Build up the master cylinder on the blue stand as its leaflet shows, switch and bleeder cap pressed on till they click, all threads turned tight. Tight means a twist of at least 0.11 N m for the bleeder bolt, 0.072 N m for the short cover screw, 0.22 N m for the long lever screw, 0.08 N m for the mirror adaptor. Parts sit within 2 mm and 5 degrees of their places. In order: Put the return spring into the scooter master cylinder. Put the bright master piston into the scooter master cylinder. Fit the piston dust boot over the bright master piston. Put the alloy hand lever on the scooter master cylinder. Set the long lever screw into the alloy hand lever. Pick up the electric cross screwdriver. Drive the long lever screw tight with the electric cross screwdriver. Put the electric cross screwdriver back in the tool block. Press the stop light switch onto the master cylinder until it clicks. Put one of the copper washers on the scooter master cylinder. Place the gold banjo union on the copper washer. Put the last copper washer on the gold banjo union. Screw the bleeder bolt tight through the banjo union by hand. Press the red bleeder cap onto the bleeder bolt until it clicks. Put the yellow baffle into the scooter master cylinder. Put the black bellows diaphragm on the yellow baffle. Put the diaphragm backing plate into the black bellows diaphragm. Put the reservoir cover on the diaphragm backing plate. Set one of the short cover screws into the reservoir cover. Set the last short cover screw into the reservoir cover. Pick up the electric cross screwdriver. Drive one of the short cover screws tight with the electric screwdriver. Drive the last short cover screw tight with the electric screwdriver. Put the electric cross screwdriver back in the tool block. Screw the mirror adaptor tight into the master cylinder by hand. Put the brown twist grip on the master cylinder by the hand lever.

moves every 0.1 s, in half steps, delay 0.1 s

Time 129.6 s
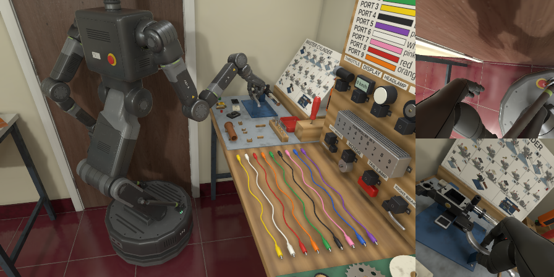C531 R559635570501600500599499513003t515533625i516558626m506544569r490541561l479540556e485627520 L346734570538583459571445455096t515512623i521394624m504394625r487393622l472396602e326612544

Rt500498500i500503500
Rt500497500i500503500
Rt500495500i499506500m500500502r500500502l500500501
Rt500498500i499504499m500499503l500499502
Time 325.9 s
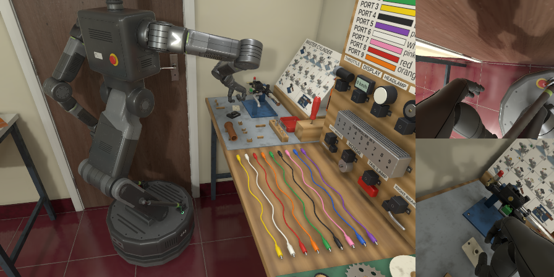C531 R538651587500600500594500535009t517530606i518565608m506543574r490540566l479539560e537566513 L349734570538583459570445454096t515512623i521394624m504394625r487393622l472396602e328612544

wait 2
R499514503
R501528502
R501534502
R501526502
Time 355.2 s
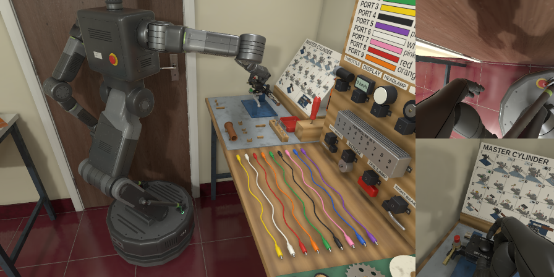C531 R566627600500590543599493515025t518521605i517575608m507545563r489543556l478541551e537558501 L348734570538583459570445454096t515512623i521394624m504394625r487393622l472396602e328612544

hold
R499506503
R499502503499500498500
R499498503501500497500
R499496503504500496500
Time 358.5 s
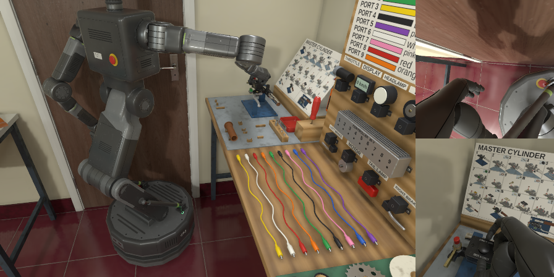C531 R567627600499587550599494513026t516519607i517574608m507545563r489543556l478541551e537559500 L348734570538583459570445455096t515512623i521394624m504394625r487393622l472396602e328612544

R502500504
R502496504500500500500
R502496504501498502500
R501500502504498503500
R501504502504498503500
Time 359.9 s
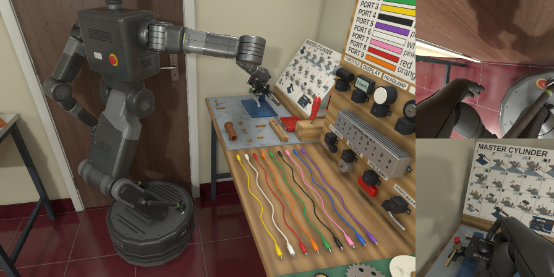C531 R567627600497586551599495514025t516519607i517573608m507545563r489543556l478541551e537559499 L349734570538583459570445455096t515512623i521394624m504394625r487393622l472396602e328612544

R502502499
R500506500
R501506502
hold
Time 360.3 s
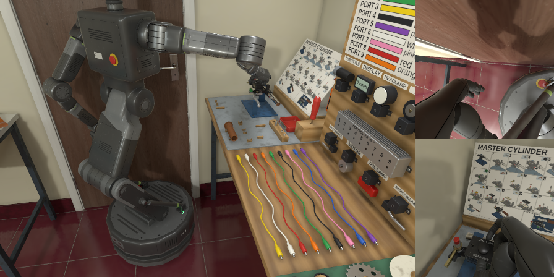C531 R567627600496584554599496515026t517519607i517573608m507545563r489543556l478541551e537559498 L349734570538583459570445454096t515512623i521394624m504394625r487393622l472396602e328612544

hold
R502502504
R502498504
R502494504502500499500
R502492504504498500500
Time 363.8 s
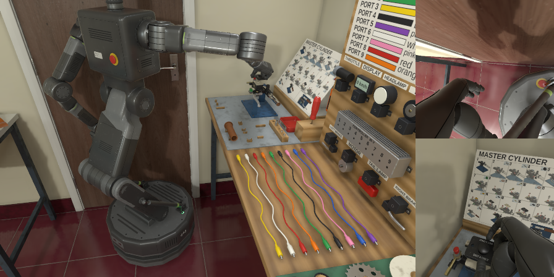C531 R569620600494586551599498516026t516518608i517573608m507545563r489543556l478541551e537555497 L349734570538583459570445455096t515512623i521394624m504394625r487393622l472396602e328612544

hold
hold
R492508502499500503500
R487518502500502504500
R486526503500502504500
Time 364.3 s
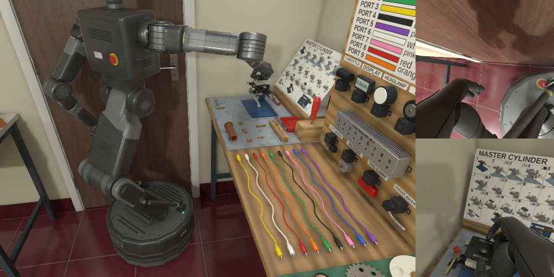C531 R568621600493586551599499516026t516518608i517573608m507545563r489543556l478541551e537556498 L349734570538583459570445454096t515512623i521394624m504394625r487393622l472396602e328612544

R490524503
R495518503501500502500
R496514502
R499510503
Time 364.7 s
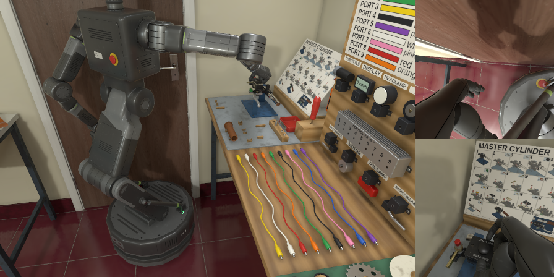C531 R567625600492585552599500515026t516518608i517573608m507545563r489543556l478541551e537557498 L349734570538583459570445454096t515512623i521394624m504394625r487393622l472396602e328612544

R499508503
R499504503
hold
R497506504
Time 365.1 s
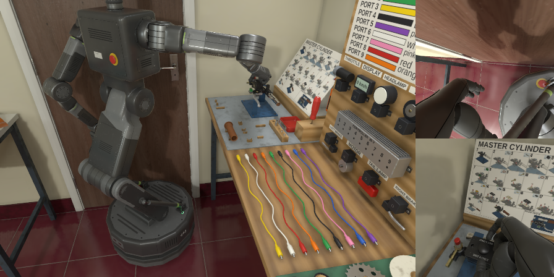C531 R567626600492585552599500515026t516518608i517573607m507545563r489543556l478541551e537558498 L349734570538583459570445454096t515512623i521394624m504394625r487393622l472396602e328612544

Rt500513496i501489497
R499508503
hold
hold
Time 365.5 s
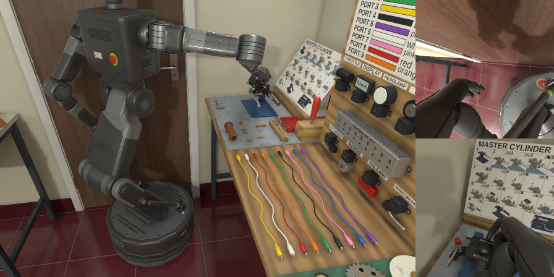C531 R567626600492585552599500516026t516518608i517573607m507545563r489543556l478541551e537558499 L349734570538583459570445454096t515512623i521394624m504394625r487393622l472396602e328612544

hold
hold
R498506501
hold
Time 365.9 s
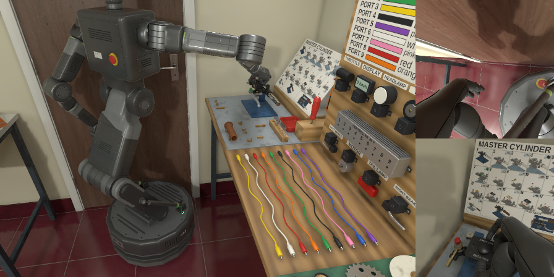C531 R566626600492585552599500516026t516518608i517573607m507545563r489543556l478541551e537558499 L349734570538583459570445455096t515512623i521394624m504394625r487393622l472396602e328612544

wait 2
R499502503
R499498503
R501494502499500503500
R501494502498500505500
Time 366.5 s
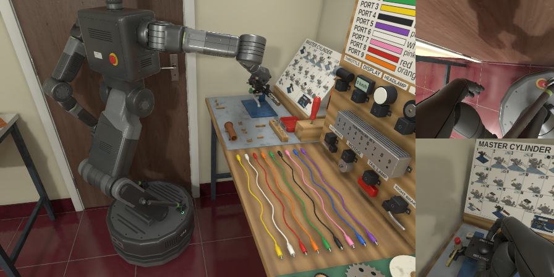C531 R566626600492585552599500515026t516518608i517573607m507545563r489543556l478541551e537558498 L349734570538583459570445455096t515512623i521394624m504394625r487393622l472396602e328612544

R504494503499500507500
R504496503498500510500
R502498504498500510500
R502500504497500508500
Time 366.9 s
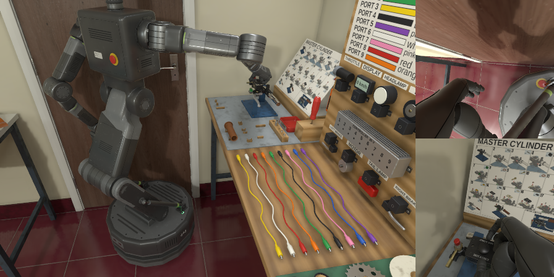C531 R567626600487585551599506515025t516519607i516573608m507545563r489543556l478541551e537557499 L349734570538583459570445454096t515512623i521394624m504394625r487393622l472396602e328612544

R502502504
R502504504
R499504503
R496502502
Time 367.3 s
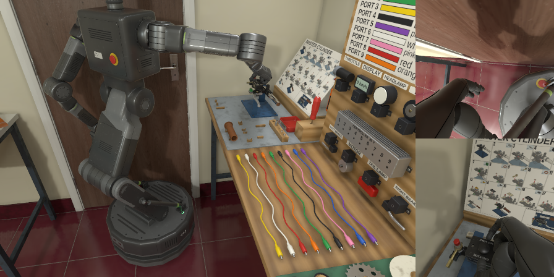C531 R567626600485585550598508515025t516519607i516573608m507545563r489543556l478541551e537557499 L349734570538583459570445455096t515512623i521394624m504394625r487393622l472396602e328612544

hold
R496500502
R496500502
R496498502
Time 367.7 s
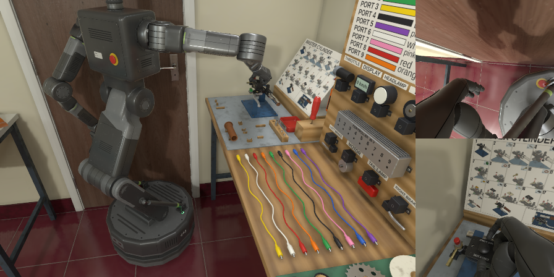C531 R567627600485585550598508515025t516519607i516573608m507545563r489543556l478541551e537557499 L349734570538583459570445454096t515512623i521394624m504394625r487393622l472396602e328612544

R496498502
hold
hold
R497500504501500497500
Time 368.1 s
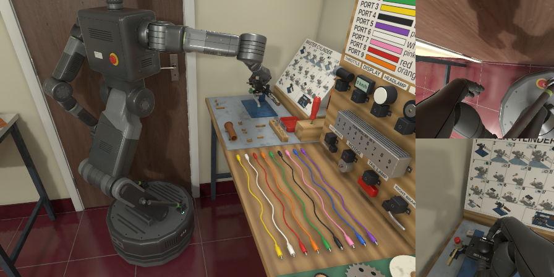C531 R566626600485585550599508515025t516519607i516574608m507545563r489543556l478541551e537557499 L349734570538583459570445454096t515512623i521394624m504394625r487393622l472396602e328612544

R497500504502500495500e501496502
R496500502501500493500
R497500504500500491500
R497502504501500493500
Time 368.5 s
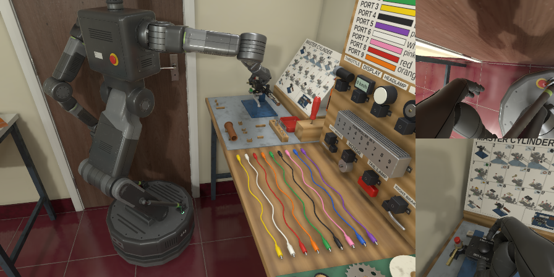C531 R566626600488585551599505515025t516519607i516574608m507545563r489543556l478541551e537557499 L349734570538583459570445454096t515512623i521394624m504394625r487393622l472396602e328612544

R499502503501500493500
R499502503
R499502503
hold
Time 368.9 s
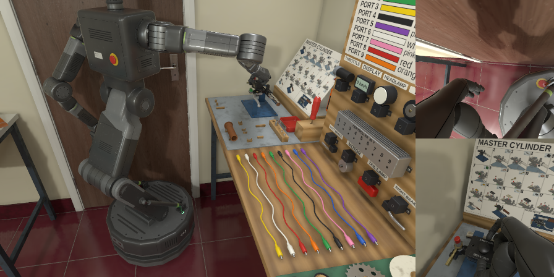C531 R566627600492585551599500515025t516519607i516574608m507545563r489543556l478541551e537557499 L349734570538583459570445454096t515512623i521394624m504394625r487393622l472396602e328612544

hold
hold
R501500502499500503500
R501502502
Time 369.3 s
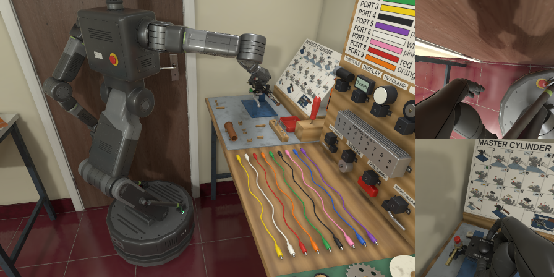C531 R566627600492585551599501515025t516519607i516574608m507545563r489543556l478541551e537557499 L349734570538583459570445454096t515512623i521394624m504394625r487393622l472396602e328612544

hold
R501502502
hold
hold
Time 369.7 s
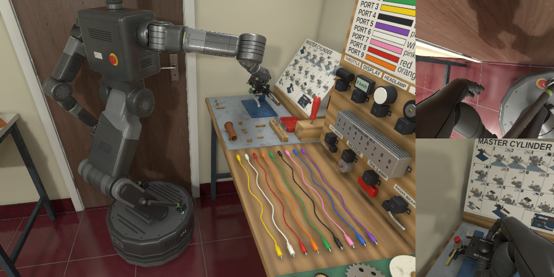C531 R566627600491585551599501515025t516519607i516574608m507545563r489543556l478541551e537557499 L349734570538583459570445455096t515512623i521394624m504394625r487393622l472396602e328612544

Rt500506498i501494498
Rt500501500i500500501
Rt499499500i500501500
Rt499498500i500502500
Rt498497501i499503500
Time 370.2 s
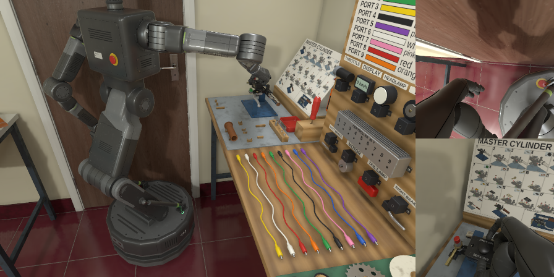C531 R566627600491585551599501515026t516518607i517574608m507545563r489543556l478541551e537557499 L349734570538583459570445454096t515512623i521394624m504394625r487393622l472396602e328612544

Rt500498501
hold
Rt501501499i500502499m500499504r500498503l500499502
R499494503m500499506r501497504l500498505
R499488503i500501500m499500507r500498506
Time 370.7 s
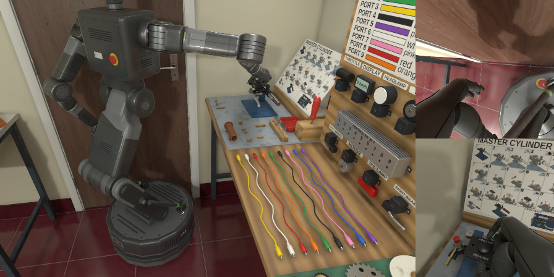C531 R566628600491585551599502515030t515516608i516577608m507544563r490542557l478541552e537557499 L349734570538583459570445455096t515512623i521394624m504394625r487393622l472396602e328612544

R499478503t500500499m499500506
R500468504m500500505r500500502l501500502
R500464504i500499500m500500504r500500502
R501466502r500500502l501500502
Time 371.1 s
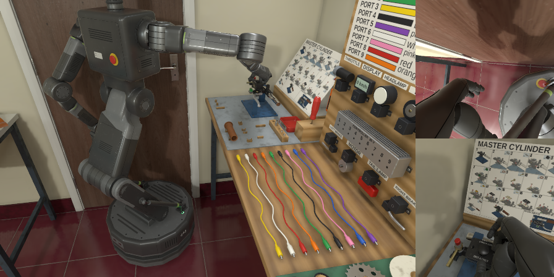C531 R566623600491585551599501515029t516517607i516578608m506544572r490540562l478539557e537556498 L349734570538583459570445454096t515512623i521394624m504394625r487393622l472396602e328612544

R499476503m500500501r500500502l500500502
R499486503r500500502
R499496503r500500502l500500501
hold
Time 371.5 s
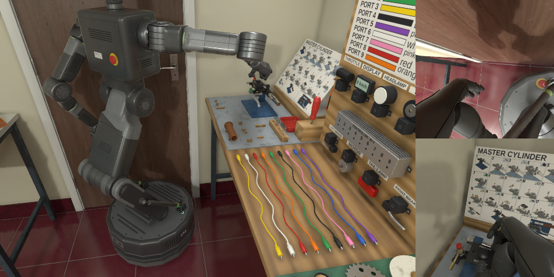C531 R566619600491585551599502515029t516517607i516577608m506544574r490540565l478539559e537555497 L349734570538583459570445454096t515512623i521394624m504394625r487393622l472396602e328612544

hold
R506508472496500500500t501505500i501494500
R511516441490500498500t502511500i502489500
R516524407484500495500t502511500i502488500
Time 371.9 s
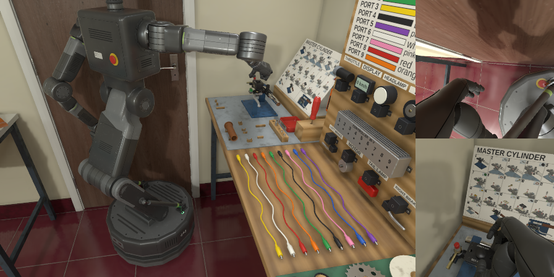C531 R568621594491587549599502515021t517521607i517572608m506544574r490540566l478539559e536555493 L349734571538583459570445455096t515512623i521394624m504394625r487393622l472396602e328612544

R516524394481500494500t501508500i500495500
R521526385479500493500t500504500i500495500
R519526386477500494500t500503500i500496500
R519528386476502492500t499496499i500497499
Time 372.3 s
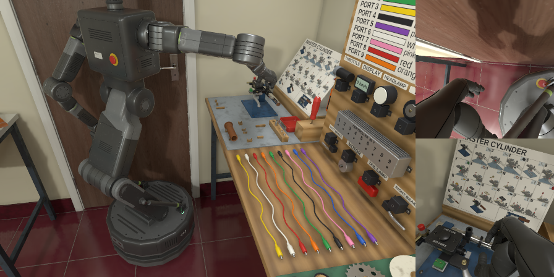C531 R572626571496593537599499515009t517530607i518563608m506544574r490540566l478539559e531554479 L349734570538583459570445454096t515512623i521394624m504394625r487393622l472396602e328612544

R520530387477502494500t500500498i501494497m500500498r500500498l501500499
R521532385477502494500t500502500i500499500m500500501r501500500l501500500
R521530385479500493500m500500501r500500501
R519532386478500491500t500501500i500500501m500500501r500500501
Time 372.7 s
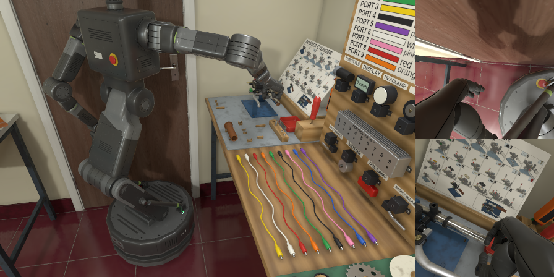C531 R576632548501597522599496514007t517531606i518561608m506543574r491540566l479539559e524552469 L349734570538583459570445455096t515512623i521394624m504394625r487393622l472396602e328612544

R520532387478500491500t501504498i501495498m500500498r500500498l500500499e468494458
R520536392479502493500t500501500i500501500m500500501r499500500l500500501e470498463 Le499502498
R516536398479502495500m500500501r500500501l500500501
R515532414484502495500i499503501r500500501l500500501
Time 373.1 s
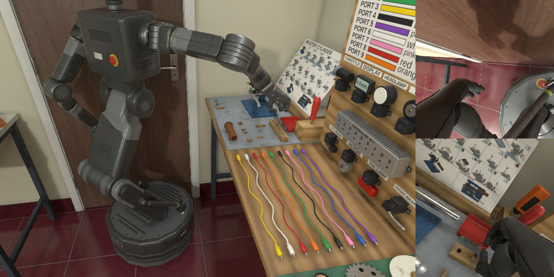C531 R580639526506599509599493514005t518533606i518561608m506543574r490540566l479539560e519551461 L349734570538583459570445454096t515512623i521394624m504394625r487393622l472396602e328612544

R512532429487500496500
R509526451492500497500
R504520469495500498500
R502508486
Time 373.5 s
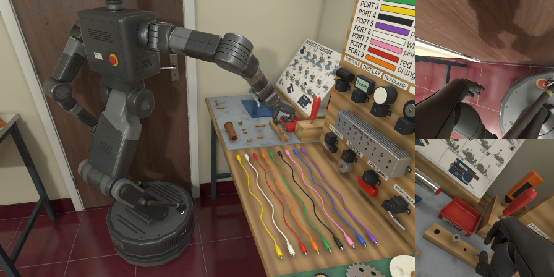C531 R582645514508600502599491515005t517532606i518562608m506543574r490540566l479539560e517551460 L349734570538583459570445455096t515512623i521394624m504394625r487393622l472396602e328612544

R500502496
hold
hold
R500514504498500501500
R500530504
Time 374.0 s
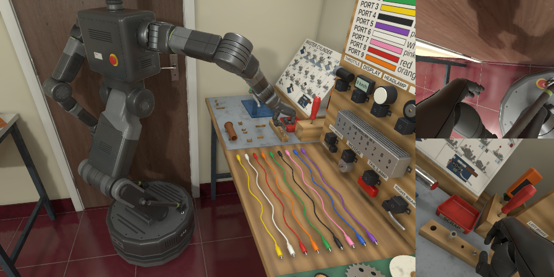C531 R582645513509600502599491515005t517532606i518562608m506543574r490540566l479539560e518551460 L349734570538583459570445454096t515512623i521394624m504394625r487393622l472396602e328612544

R500534504
R500526504
R500518504
R499514503
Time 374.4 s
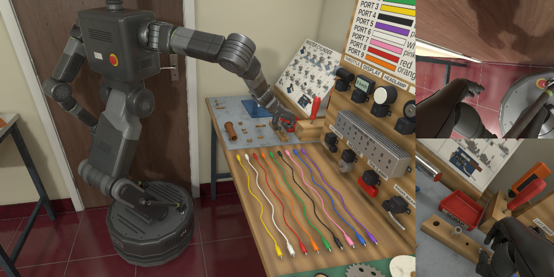C531 R582652514508600501599492515005t517532606i518562608m506543574r490540566l479539560e521552464 L349734570538583459570445454096t515512623i521394624m504394625r487393622l472396602e328612544

R499508503
R499502503
hold
hold
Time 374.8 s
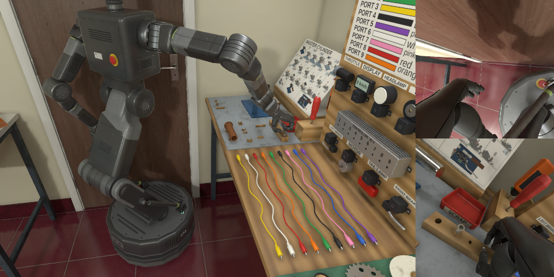C531 R582654514508600501599492515005t517532606i518562608m506543574r490540566l479539560e521552465 L349734570538583459570445454096t515512623i521394624m504394625r487393622l472396602e328612544

Rt500505500i501495500
R500496500
Ri500495500
Ri500495500
Rt500501500i500495500
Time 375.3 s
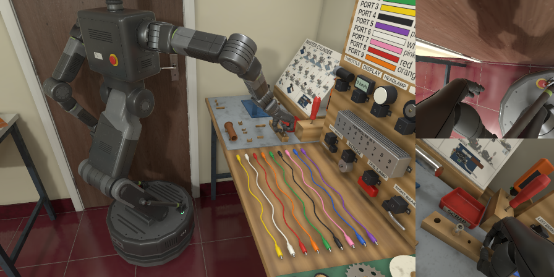C531 R582653513508600501599492515000t517537606i519556608m506543574r490540566l479539560e521552464 L349734570538583459570445454096t515512623i521394624m504394625r487393622l472396602e328612544

Rt500497500i500499500
Rt500500498i500498498m500500499r500500499l500500499
Rt501502498i501497498m500500497r500500497l500500497
Rt501504498i501496498l501500497
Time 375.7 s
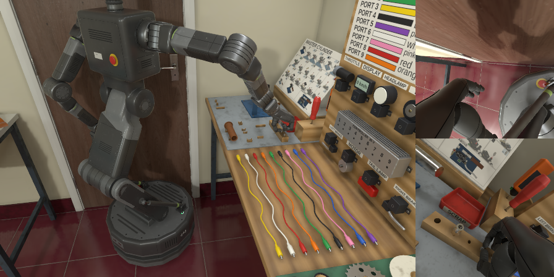C531 R582653513508600501599492515000t517536606i519554607m506543573r490540565l478539559e521552464 L349734570538583459570445454096t515512623i521394624m504394625r487393622l472396602e328612544

R499492503m500500497r500500497
R499480503m500500497r500500497l501501498
R499468507m500500497r500500497l500500498
R498460514m500500497r500500497l500500498
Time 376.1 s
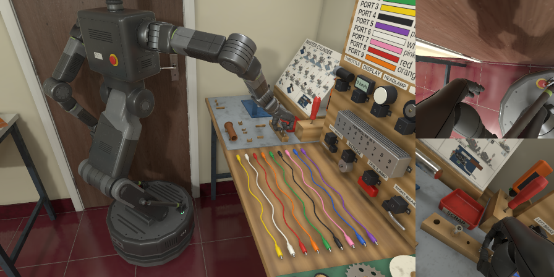C531 R582650514508600501599492515000t518536606i519554608m507544569r490540561l479540555e520551463 L349734570538583459570445454096t515512623i521394624m504394625r487393622l472396602e328612544

R495456534m500500497r500501497l500500498
R491454558
R487452582m500501497l500501498
R485454595
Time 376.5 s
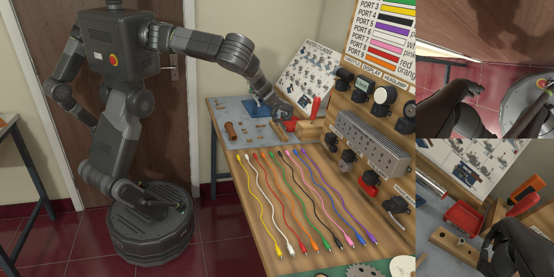C531 R581642523508600501599492515000t518536606i519554608m507544566r490541559l479540553e520551463 L349734570538583459570445455096t515512623i521394624m504394625r487393622l472396602e328612544

R484458602r499501499l500501499
R483462600
R483462600
R484464602
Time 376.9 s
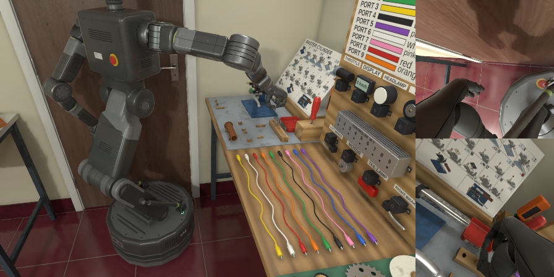C531 R577634542508600501599492515000t518536606i519554608m507545564r490542558l478541552e526553471 L349734571538583459570445454096t515512623i521394624m504394625r487393622l472396602e328612544

R484466602e538504564
R483468605e538498571
R483468605
R483472605
